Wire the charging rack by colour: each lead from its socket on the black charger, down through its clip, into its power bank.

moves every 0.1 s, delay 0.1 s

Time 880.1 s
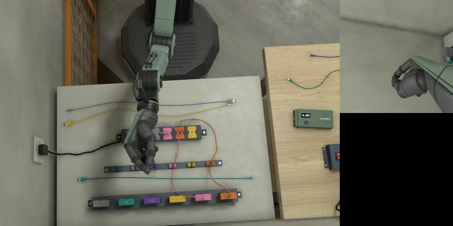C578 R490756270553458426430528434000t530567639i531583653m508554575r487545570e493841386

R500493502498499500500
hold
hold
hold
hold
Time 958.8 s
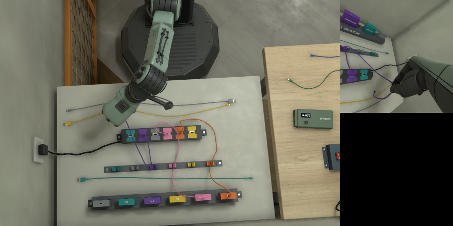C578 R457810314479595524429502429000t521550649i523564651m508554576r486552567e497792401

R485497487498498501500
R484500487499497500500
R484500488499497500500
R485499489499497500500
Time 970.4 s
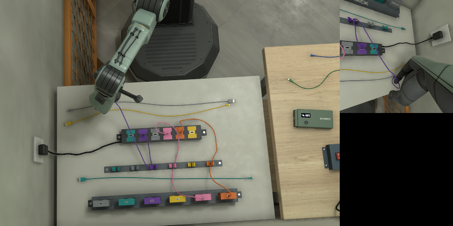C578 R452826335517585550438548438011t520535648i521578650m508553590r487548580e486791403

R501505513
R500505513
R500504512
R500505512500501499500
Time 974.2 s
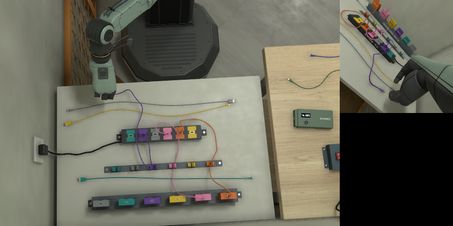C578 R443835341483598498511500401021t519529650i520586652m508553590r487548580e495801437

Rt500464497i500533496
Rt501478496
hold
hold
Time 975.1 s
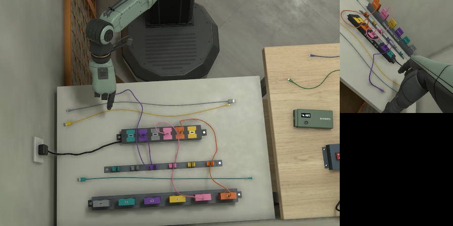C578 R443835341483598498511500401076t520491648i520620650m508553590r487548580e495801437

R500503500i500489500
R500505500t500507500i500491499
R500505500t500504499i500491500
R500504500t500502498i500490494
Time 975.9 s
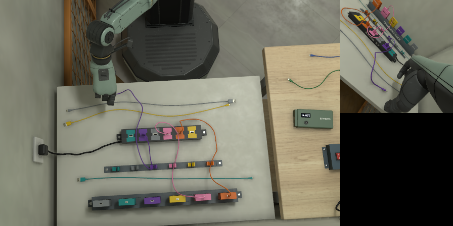C578 R443839341483598498511500401040t520512647i522589632m508553590r487548580e496802438

R500505500t501510485i501490497
R500505500t502510483i501490499
R500504500t502510489i501490500
R500504500t501510495i500495500
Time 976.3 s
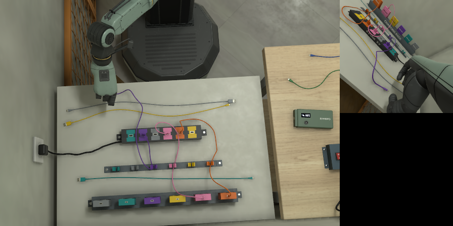C578 R443841340483598498511500401023t522524630i523579630m508553590r487548580e496802438

R500505501t500509499i500496500
R500505501
R500505500t500506500
R500505500t500502500
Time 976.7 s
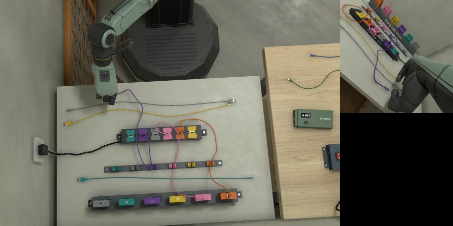C578 R443844341483598498511500401011t522534629i524575630m508553590r487548580e497802438

R501505500t501502500
R501505500t500503499
R500505500t500501499i500498499m500500499
R500505500t501503498i501496498m500500497r500500498
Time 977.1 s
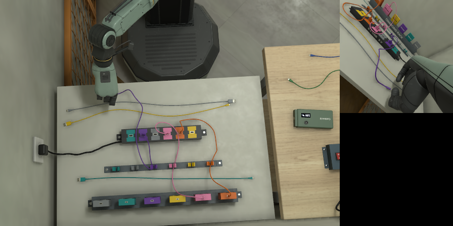C578 R443846341483598498511500401008t522536629i524575630m508553590r487548580e497802439

R500504500t500501500i500501500m500499500r500500501
R500504500t500502500i500499500m500499500r500501500
R500503500t500500501i500502501m500500502r500500501
R500502500i500501501
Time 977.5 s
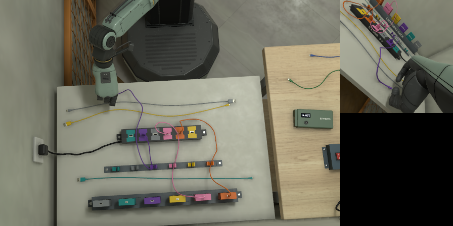C578 R443848341483598498511500401006t522538628i524574630m508552589r487549580e497802439

hold
hold
hold
R500505500
R500511499
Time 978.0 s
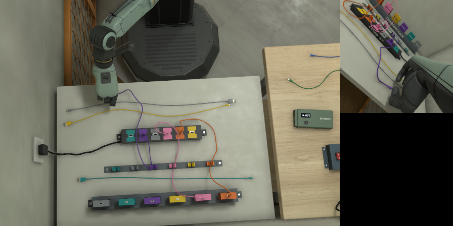C578 R443849341483598498511500401007t522537629i524575631m508552590r487548580e497802439

R499515499
R499516499
R500514499
R500510500
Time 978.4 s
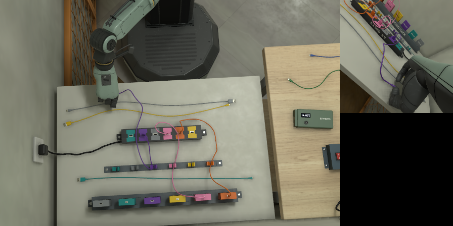C578 R443855340483599498511500401007t522537629i524575631m508552590r487548580e497802439

R500507500
R500505500
R501504501
Ri499501501
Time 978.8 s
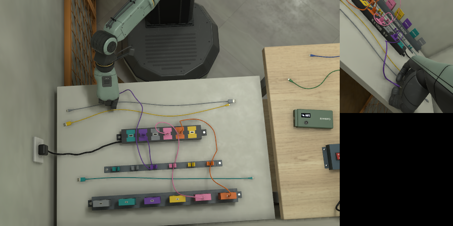C578 R443857340483598497511499401007t522537629i524574630m508552590r487548580e497802439

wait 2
R500503501t500503500i500498501
Rt500505500i501496501
hold
Rt500503500i500496501
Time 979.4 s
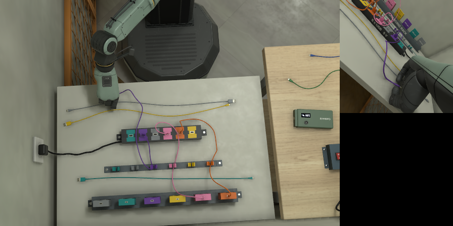C578 R443857340483598497511499401002t522541629i524572630m508552590r487548580e497802439

Rt500502500i500496501
Rt500502500
Rt500503500i500496501
Rt500504500i500496501
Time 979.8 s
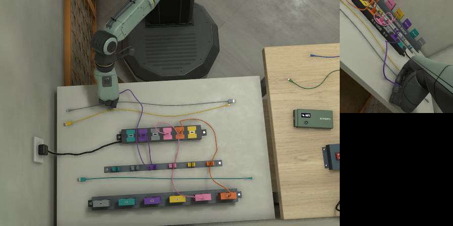C578 R443857340483598497511499401000t522543629i525567630m508552590r487548580e497802439

Rt500501500i500499501
Rt500502498i500499499m500500499r500500499
Rt501505497i501496498m500499496r500500497
Rt501508496i501493497r500500496
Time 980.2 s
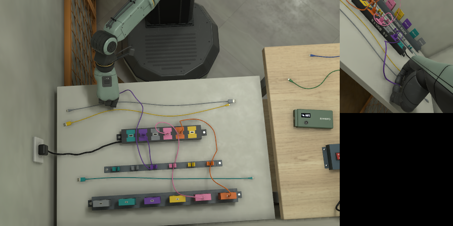C578 R443857340483598498511499401000t522545628i525566629m508552589r487548579e497802439

Ri501493497m500500496
Rm500500496r500500497
Rt501507497m500500496r500500497
Ri501493497m500500496r500500497
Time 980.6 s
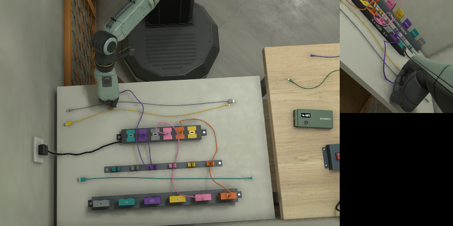C578 R443857340483598497511499401000t522546627i525565629m508552584r487548575e497802439

Rm500500496r500501497
Rm500500496r500501497
hold
Rm500501497r500501497
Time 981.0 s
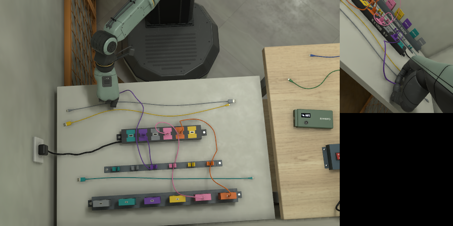C578 R443857340483598497511499401000t522546627i525565629m508552579r487549571e497802439

hold
hold
Rm500501499r500502498
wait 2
R500501501
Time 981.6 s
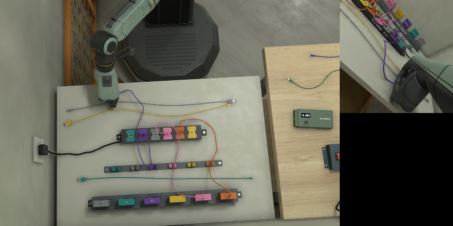C578 R443857340483598498511499401000t522546628i525565629m508554576r486552567e497802439

R500500501
R500498501
R500496501t501506497i501494497
R500493500t501503499i501497499
R500491500t500502499
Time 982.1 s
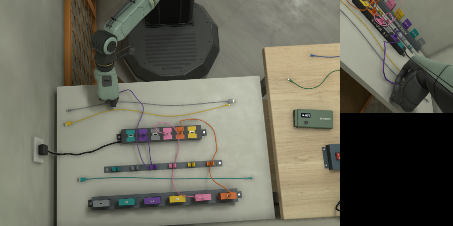C578 R443855340483598498511500401000t522546628i525565630m508554576r486552567e497802439

R500492500r500500501
R500495499
Rm500500501r500499501
R500499500
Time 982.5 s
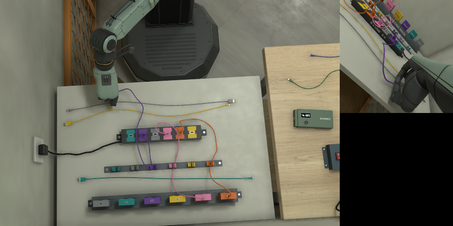C578 R443853340483598498511500401000t522546628i525566630m508554576r486552568e497802439

hold
hold
hold
R500495500e500495500
R500487500e500487500
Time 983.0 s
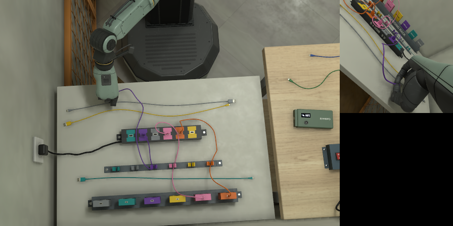C578 R443852340483598498511500401000t522546628i525566630m508554577r487551568e497801439

R500479500e500481500
R500476500e500479500
R500477500e500479499
R500482500e500480500
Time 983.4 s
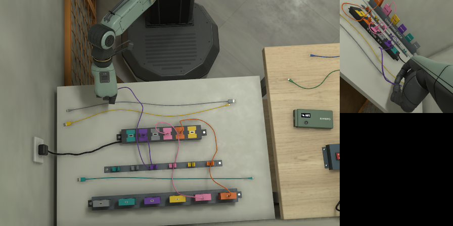C578 R443842340483598498511500401000t522546628i525566630m508554577r487551568e497792439

R500489500e500483500
hold
hold
hold
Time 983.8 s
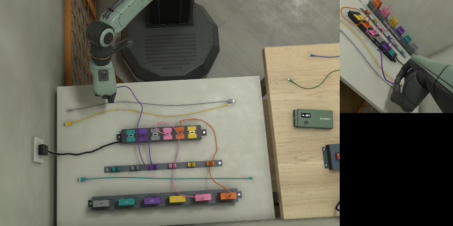C578 R443839340483598498511500401000t522546628i525566630m508554577r487551568e497788439

hold
hold
R500500501500503499500
R500501503500507498500
R499503505501511497500
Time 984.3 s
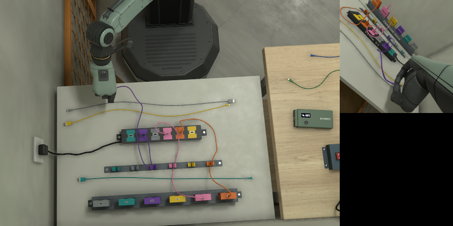C578 R443839341484599499507500400000t522546628i525566630m508554577r487551568e498788440

R498503507501515496500
R498504508501517496500
R499505508502518495500
R499505508502519495500
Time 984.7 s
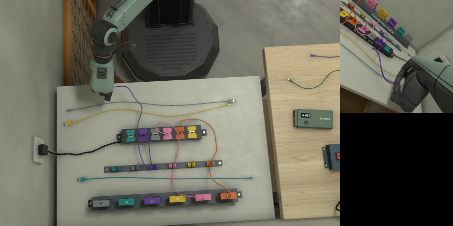C578 R443841344490599503484502401000t522546628i525566630m508554577r487551568e499788442

R498504509502519496500t502504498
R498504509501519496500t502503499i500497499m500500499
R498505509501519495500t501504498i500497498
R498505509502519495500t501503499
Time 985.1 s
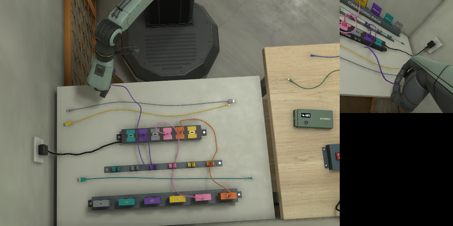C578 R442843348500600507456506410000t523546628i525566630m508554576r487551568e501788444

R498505509502519495500
R498505509501518495500
R498506509499518494500
R498506509497518493500
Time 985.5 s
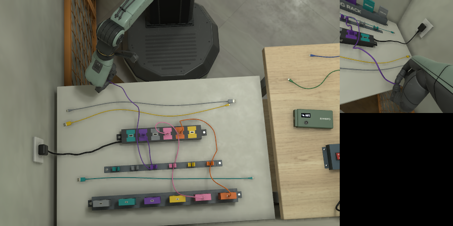C578 R442846352510599507433512427000t523545628i525565630m508554576r487551568e502788445

R498507509495517493500m500500501
R498507508494516492500
R498508509494516492500
R499508509493516492500
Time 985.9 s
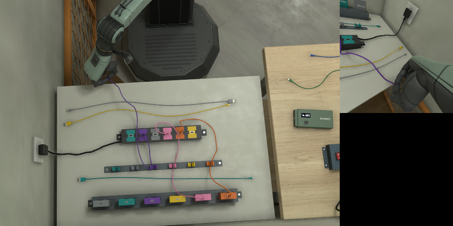C578 R441849355523597495418516445000t523545628i525566630m508554577r487551568e504788447

R499508509493516492500
R499508509493516492500
R499508509493516492500
R499508508492516492500
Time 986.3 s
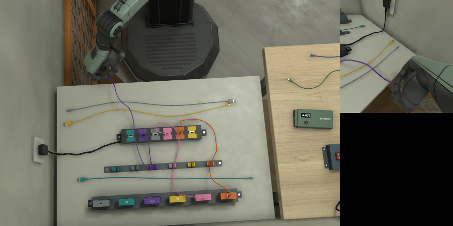C578 R441853359532591475408523468000t523545628i525566630m508554577r487551568e507788451

R499509508492515492500
R500509507491513493500
R500510505490510494500
R501511502488507495500
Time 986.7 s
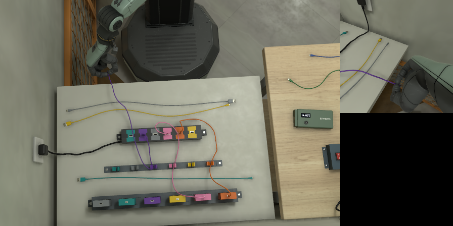C578 R441856361535584458406530481000t523545628i525566630m508554577r487551568e511788454

R500511499487504496500
R500512499486503496500
R500513500485502497500t500504499
R501512500485502497500t500505498m500500499
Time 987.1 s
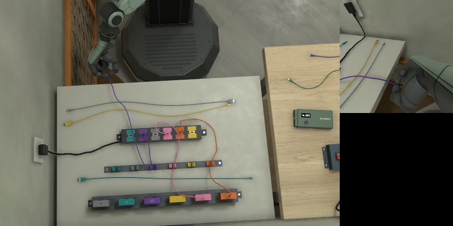C578 R441860360537571440407533481000t523545628i525566630m508554577r487551568e513787454

R501512499486503496500i501495498
R500512498486503497500t501506497i501494497r500501499
R500511499487503497500t501507497i501493497
R500508499491502498500t501507496i501493496
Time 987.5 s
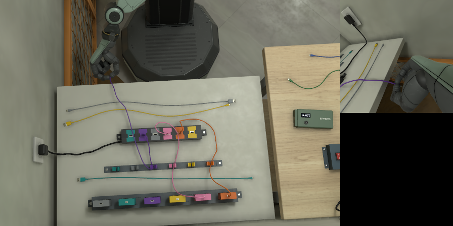C578 R442865359538554425408532477000t522546628i525565630m508554576r486552568e512788452

R499504499494501499500
R500502500t502508496i502492496
Rt501505498i501495497
Rt501503500i501497499
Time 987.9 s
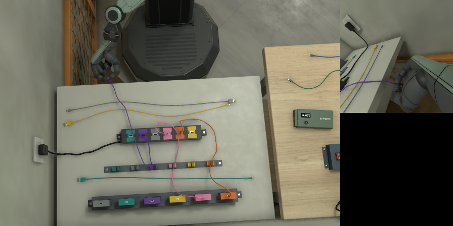C578 R441867358538547420408532476000t522547628i525565630m508554576r486552567e511788451

Rt501503499
Rr500499501
Rm500500501
R500501501
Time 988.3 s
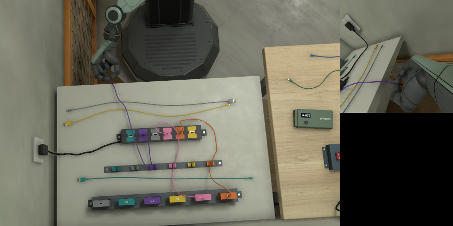C578 R442867358538547420408532476000t523546628i525566631m508554576r487552568e511788451

R500503502
R499504502
R499504502
R499504503
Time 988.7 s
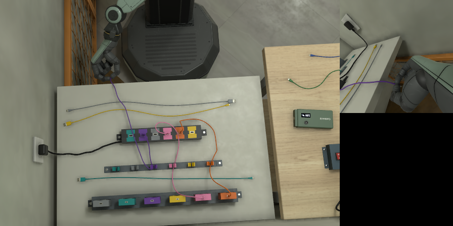C578 R441868359538547420408532476000t523546628i525566631m508554577r487551568e510788451

R500504502
R500502501
hold
hold
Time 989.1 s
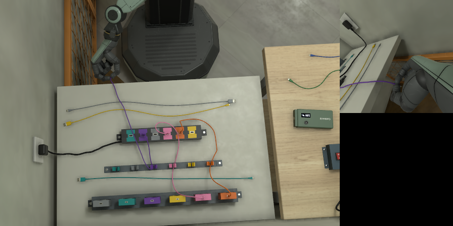C578 R441869360538547420408532476000t523546628i525566631m508554577r487551568e510788450

R500499499t500503499
R500498499t500501500i500499500
Rt500499500i500501500
hold
Rt500499499i500501499
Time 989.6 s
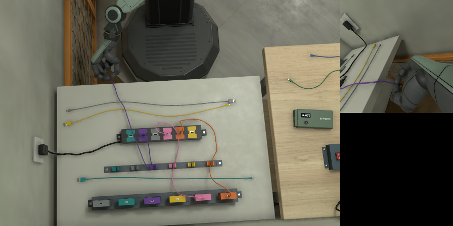C578 R441869360538547420408532476000t522545629i525567631m508554577r487551568e510788450

Rt500499500i500501500
Rt501497500i500503500
Rt500493500i499507500m500499504r500499503
Rt500490501i498510500m500500507r500499506
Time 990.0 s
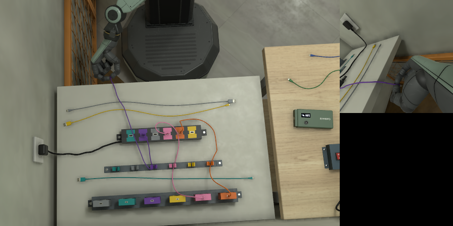C578 R441869360538547420408532476000t523543629i525569631m508554577r487551568e510788450

Rt499493500m500500507r500497508
R500499501t500496500m500500507r500498507
R499497503m500499506r500499505
R497496506r500500503
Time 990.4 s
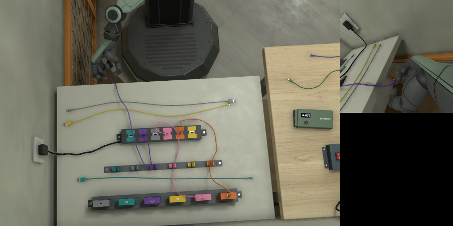C578 R441869360538547420408532476011t522535629i523578631m508553586r487548577e511788451

R496495509
R496494510m500500501r500500501
R496492509
R496489508
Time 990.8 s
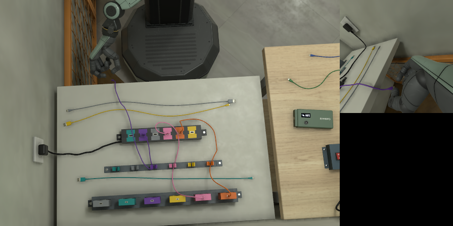C578 R440866364538547420408532476011t522535629i523578631m508552589r487548579e513788451

R496486506
R498483504
R499482502
R500486501
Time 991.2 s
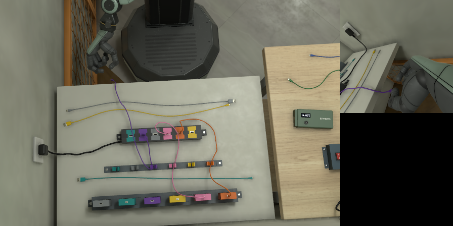C578 R438859366538548420408532476012t522534629i523578631m508552589r487548579e516787452

R499491501
R500495500
hold
hold
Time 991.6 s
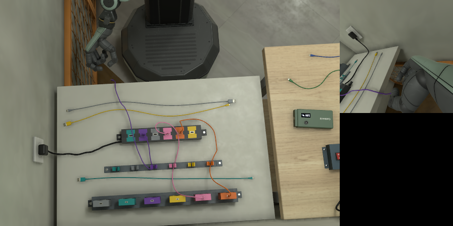C578 R438856367538548420408532476012t522534629i523578631m508552589r487548579e517787452

hold
R499498503t500503500i500497500
R499496505i500497499
R500495505t500501500i500498499
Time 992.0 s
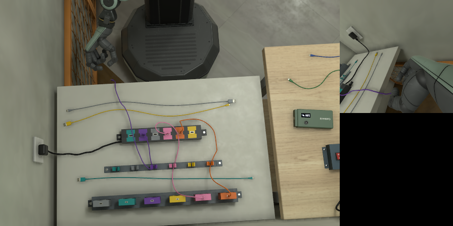C578 R438855368538547420408532476009t522536629i523576631m508552589r487548579e518787452

R500494505i500499500
Rt500503499i501496499m500500498r500500498
R500499501t500501500i500499500m500500501r500500501
Rt500502499i500497499m499500500r500500499
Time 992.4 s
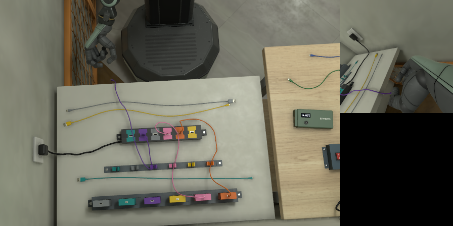C578 R438854369538547420408532476005t522538628i524573630m508552589r487548579e519787452

Rt500499501i500502501m500500501r500500501
Ri500502501
Rt500496505i498507507r500500501
Rt500484515i496521517
Rt500466520i496538518
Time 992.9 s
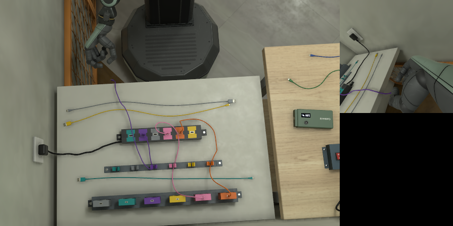C578 R438854369538547420408532476015t522533634i522582639m508552589r487548580e519787452

Rt497457514i498539511
Rt499469505i500529501
Rt498482498
Rt499493498
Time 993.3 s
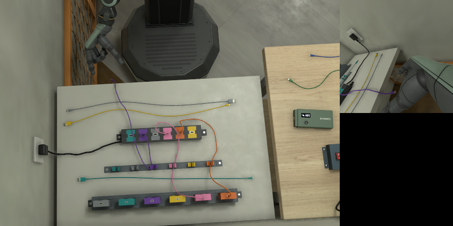C578 R438854369538547420408532476079t520490648i520624649m508552589r487548580e519787452

hold
hold
hold
R500506501503498501500t500508501i500496501
R499514503508494503500t500512501i500493501
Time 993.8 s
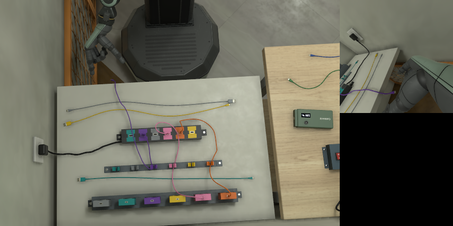C578 R438855369538549422408532475079t520489648i520622649m508552589r487548580e518787452

R499522505515490506500t500514501i500491501
R499530508521486508500t500512500i500493499
R499532509523484510500t500511500
R500531510524483511500t500511500
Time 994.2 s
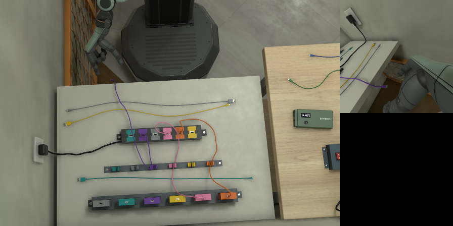C578 R438866373544569443410530467058t520504649i520609652m508552589r487548580e512788450

R501527509524483512500t500511500i500497499
R502523508524482513500t500511500i500493500
R504520507523482515500t500510500i500490500
R505518507521482516500t500509500i500490500
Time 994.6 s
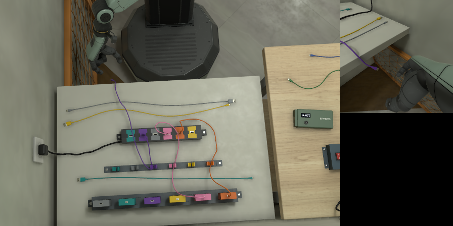C578 R438879379539591484416528454042t520517649i520604650m508552589r487548580e507788449

R505515507520481516500t500508500i500489500
R504513508519481517500t500508500i500489500
R504512510519481517500t500508500i500489500
R503511511518480517500t500509500i500489500
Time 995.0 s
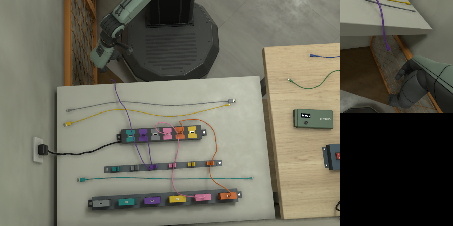C578 R439886384514597521425524439025t520527649i520591650m508552589r487548580e506788450

R501509512518480517500t500509500i500489500
R501509514519480517500t500503500i501489500
R500508514518480517500t500503500i501494500
R501507512517479517500t500499500i500498500
